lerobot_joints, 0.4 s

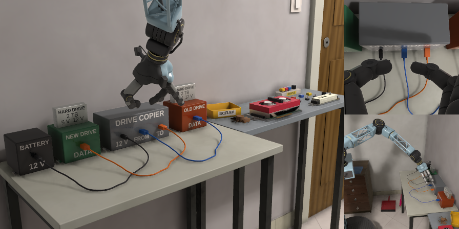R joints -37 74 -60 99 105 35 36, 879 -88 926, 47 -20 -86, -34 -94 3, 33, tips 0 -30 159, 30 114 165, 0 27 161, -30 117 164. Torso joints 641. Camera 56 865 1242, 58 -77 -27, -80 -60 -2
{"j1.pos": -37.3, "j2.pos": 74.3, "j3.pos": -60.3, "j4.pos": 98.9, "j5.pos": 104.6, "j6.pos": 34.9, "j7.pos": 35.9, "grip.pos": 22, "thumb_x.pos": 0.0, "thumb_y.pos": -29.6, "thumb_z.pos": 158.7, "index_x.pos": 30.3, "index_y.pos": 114.2, "index_z.pos": 165.4, "middle_x.pos": 0.0, "middle_y.pos": 26.6, "middle_z.pos": 160.5, "ring_x.pos": -30.3, "ring_y.pos": 116.8, "ring_z.pos": 163.9, "t1.pos": 641.1}

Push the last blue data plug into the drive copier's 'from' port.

{"j1.pos": -41.2, "j2.pos": 69.4, "j3.pos": -63.0, "j4.pos": 102.0, "j5.pos": 97.6, "j6.pos": 36.4, "j7.pos": 40.2, "grip.pos": 26, "thumb_x.pos": 0.0, "thumb_y.pos": -32.7, "thumb_z.pos": 158.4, "index_x.pos": 30.3, "index_y.pos": 124.2, "index_z.pos": 157.4, "middle_x.pos": 0.0, "middle_y.pos": 30.6, "middle_z.pos": 160.8, "ring_x.pos": -30.3, "ring_y.pos": 123.8, "ring_z.pos": 157.9, "t1.pos": 640.7}
